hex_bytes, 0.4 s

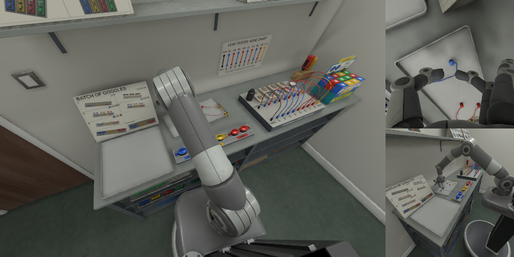R -127 712 680, 0 100 6, -2 -6 100, 22, tips 0 -24 158, 30 119 162, 0 22 160, -30 125 157. Base. Camera 1592, 0 78 62, 100 0 0

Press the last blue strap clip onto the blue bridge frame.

83784888B80480085FDA3800800800800800800800800800800800800800800800
